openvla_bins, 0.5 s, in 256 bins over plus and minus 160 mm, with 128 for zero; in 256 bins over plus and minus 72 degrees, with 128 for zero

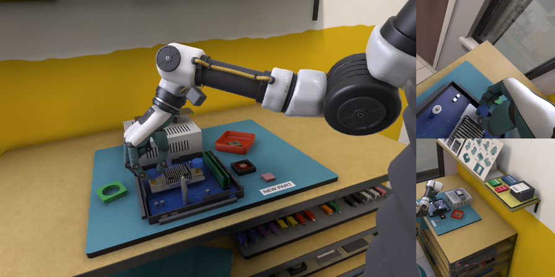R -122 70 552, 7 90 42, -90 24 -37, 17, tips 14 30 124, 24 61 125, 7 62 126, -10 41 57, -22 41 52. Base. Camera 356, -7 -90 -42

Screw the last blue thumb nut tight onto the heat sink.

128 128 128 135 220 171 5 129 128 129 128 128 128 128 128 128 128 130 127 128 128 128 128 128 128
